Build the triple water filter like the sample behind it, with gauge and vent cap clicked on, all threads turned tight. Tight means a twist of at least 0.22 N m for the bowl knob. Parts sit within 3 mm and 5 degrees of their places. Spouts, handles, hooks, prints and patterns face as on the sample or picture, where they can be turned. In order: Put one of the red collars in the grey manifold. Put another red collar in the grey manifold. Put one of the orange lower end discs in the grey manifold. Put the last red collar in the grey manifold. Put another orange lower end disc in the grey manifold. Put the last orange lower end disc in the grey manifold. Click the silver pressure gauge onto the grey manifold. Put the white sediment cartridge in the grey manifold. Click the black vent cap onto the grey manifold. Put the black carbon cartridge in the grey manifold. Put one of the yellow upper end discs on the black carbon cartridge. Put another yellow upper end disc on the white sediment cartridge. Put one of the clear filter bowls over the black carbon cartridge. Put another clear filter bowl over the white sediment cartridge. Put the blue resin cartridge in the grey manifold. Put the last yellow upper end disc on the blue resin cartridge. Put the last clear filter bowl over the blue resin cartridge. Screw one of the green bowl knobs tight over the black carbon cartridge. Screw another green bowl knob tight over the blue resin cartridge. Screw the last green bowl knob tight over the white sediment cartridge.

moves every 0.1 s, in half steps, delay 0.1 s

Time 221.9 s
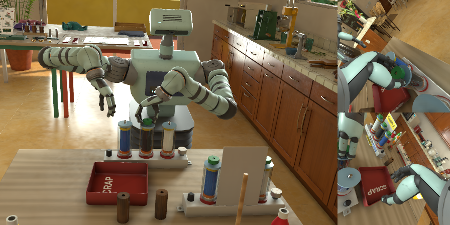C522 R452617542501600500561500421048t513509604i520570605m505569606e383588608 L489632561500600500600500501036t516485605i519436606m504438605e567625589

Lt497503500i500497500m501494500
Lm501499500
L501496503500490500500i501501500
L502496507498464499500t499499500
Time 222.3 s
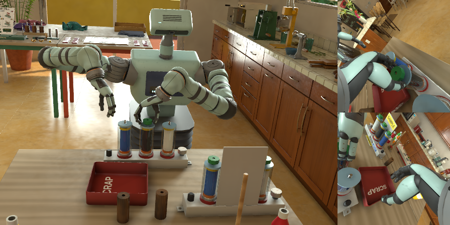C522 R452617542501600500561500421048t513509604i520570605m505569606e383588608 L488633561500600500600500509043t514488604i520433606m505433605e568625589

L504496508498444499500
L502496507500436500500
L502496505500436500500t500498500i500503500m500501500e511486498
L501496503500436500500t500490499i499506499m500505499
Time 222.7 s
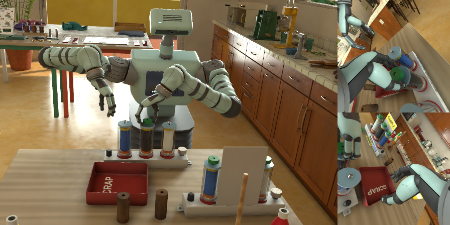C522 R452617542501600500561500421048t513509604i520570605m505569606e383588608 L489632562500600500587500549041t513487605i520434606m505434605e572622589

L501496503500448500500t500497500i500503500m500501500
L501496503499474502500t499500500i500500499m500501500
Li500498500
Lt500502500
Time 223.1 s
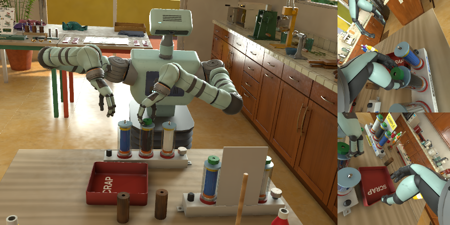C522 R452617542501600500561500421048t513509604i520570605m505569606e383588608 L489632561500600500573500568036t512485604i520436605m505436605e573619588

Lt500496500i500505500m500505500
Li500505500
Lt500495500i500505500m500505500
Lt500501500i500501500m501500500
Lt501489498i499505499m500505498
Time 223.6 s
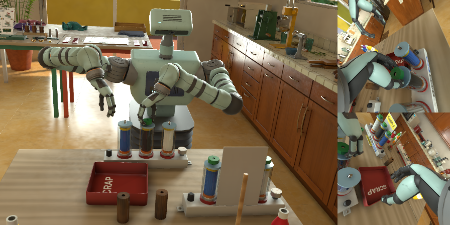C522 R452617542501600500561500421048t513509604i520570605m505569606e383588608 L489632561500600500573500568027t513480604i520441605m505440605e573619588

Lt502476493i499511497m500511496
Lt504467487i498517495m499516494
hold
L501496503500512500500t503469487i498517495m499517494
L501496503501538498500
L501496503500558500500e492528505
L501496503500564500500t501470488i497516495
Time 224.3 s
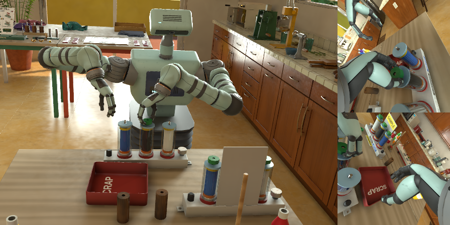C522 R452617542501600500561500421048t513509604i520570605m505569606e383588608 L489632561501600500585499553025t516479604i521442605m504441605e572622589

L500496504500566500500t497471489i497515496m501514495
L500496506500566500500t493474490i498515496m502512495
L502496507500554500500t489476491i499514496m502510496
L502496507500528500500t488477492i499513496m502509496
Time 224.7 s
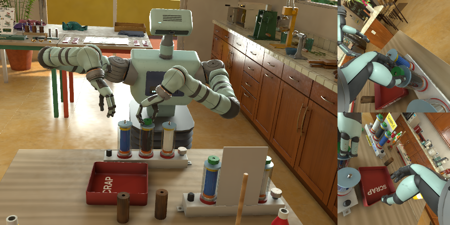C522 R452617542501600500561500421048t513509604i520570605m505569606e383588608 L489632561500600500600500508024t522478604i519441605m504443605e569623589

Lt487479493m502509497
Lt485479493i499512497m502508497
Lt484479493
L503496503500500500500i500511497
hold
